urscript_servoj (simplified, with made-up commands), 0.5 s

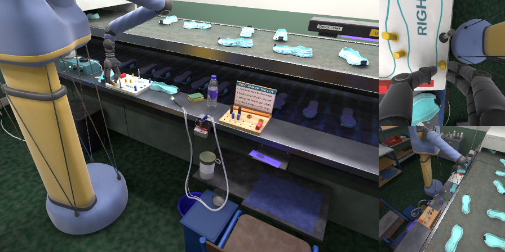R joints 71 23 -115 110 -66 -21 10, 486 -36 805, -11 -1 -99, -96 25 10, 21, tips 0 -22 177, 15 21 178, -15 20 178. Torso joints 913. Base. Camera -1011 -1080 1562, 80 24 -55, 30 -96 1
servoj([1.2445, 0.3968, -2.0100, 1.9215, -1.1468, -0.3707, 0.1774])
rq_move(220)
set_thumb([0.000, -0.022, 0.177])
set_index([0.015, 0.021, 0.178])
set_middle([-0.015, 0.020, 0.178])
set_torso([0.913])
set_base([0.000, 0.000, 0.0000])

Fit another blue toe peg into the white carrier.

servoj([1.3375, 0.4641, -1.9601, 2.0814, -1.2312, -0.3143, 0.3586])
set_thumb([0.000, -0.023, 0.176])
set_middle([-0.015, 0.021, 0.178])
set_base([0.000, 0.000, 0.0002])
